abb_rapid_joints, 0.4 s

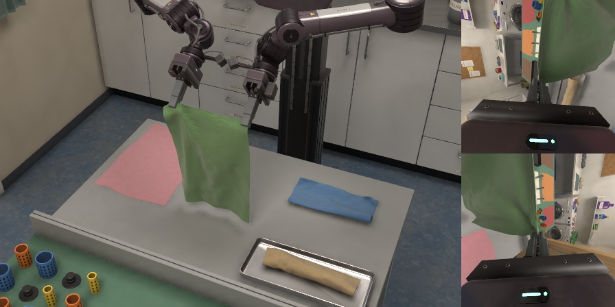R joints 53 38 -58 103 -42 -62 13, 650 -119 1204, 81 0 -58, 58 0 81, 2. L joints 86 34 -95 100 -51 -52 48, 650 87 1204, 81 0 -58, -58 0 -81, 2. Torso joints 944. Base. Camera 1770 570 2069, -71 -33 -62, -42 91 -1
T_ROB_R: MoveAbsJ [53.5,38.4,-57.8,103.1,-42.2,-62.3,12.6], vmax, fine, tool0;
T_ROB_R: g_MoveTo 1.9;
T_ROB_L: MoveAbsJ [86.0,34.2,-94.8,99.8,-50.6,-51.7,48.0], vmax, fine, tool0;
T_ROB_L: g_MoveTo 1.9;
Set_torso [943.8];
Set_base [0.0,0.0,0.0];

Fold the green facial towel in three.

T_ROB_R: MoveAbsJ [53.9,38.7,-60.7,100.1,-37.9,-60.1,9.9], vmax, fine, tool0;
T_ROB_R: g_MoveTo 0.2;
T_ROB_L: MoveAbsJ [84.6,32.1,-96.3,95.9,-46.9,-50.9,45.3], vmax, fine, tool0;
T_ROB_L: g_MoveTo 0.2;
Set_base [0.1,-0.1,0.0];
